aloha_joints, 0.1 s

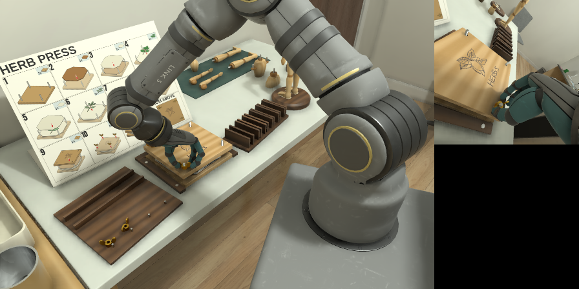R joints 32 49 37 101 127 -80 -16, 412 -102 60, 0 0 -100, -68 -73 0, 19, tips 18 24 103, 18 57 105, 1 55 104. Torso joints 578. Base. Camera 112 434 586, 30 -73 -61, -93 -36 -2
[0.562, 0.852, 0.643, 1.754, 2.210, -1.393, -0.276, 0.23, 0.018, 0.024, 0.103, 0.018, 0.057, 0.105, 0.001, 0.055, 0.104, 0.578, 0.000, 0.000, 0.000]

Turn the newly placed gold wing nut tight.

[0.581, 0.789, 0.666, 1.800, 2.180, -1.382, -0.352, 0.14, 0.031, 0.030, 0.100, 0.018, 0.057, 0.105, 0.002, 0.050, 0.102, 0.578, 0.000, 0.000, 0.000]
